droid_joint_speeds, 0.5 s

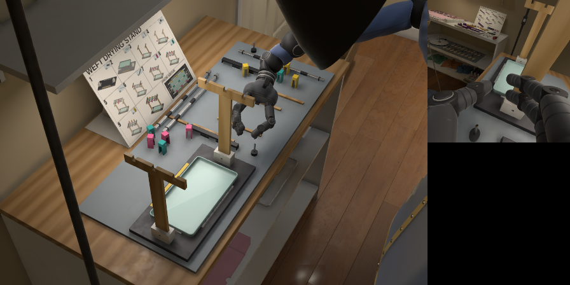R joints 87 74 -100 111 -26 51 134, 649 -248 137, -9 95 -30, 97 15 21, 23, tips 0 -23 176, 15 22 178, -15 23 178. Torso joints 627. Base. Camera 248 908 1318, 29 -64 -71, -91 -41 0

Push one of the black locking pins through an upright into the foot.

[0.51, -0.18, -0.08, 0.21, -1.00, -0.35, -0.72, 0.86, 0.000, 0.000, 0.002, 0.000, -0.001, 0.000, 0.000, 0.001, 0.000, 0.000, 0.000, 0.000, 0.000]
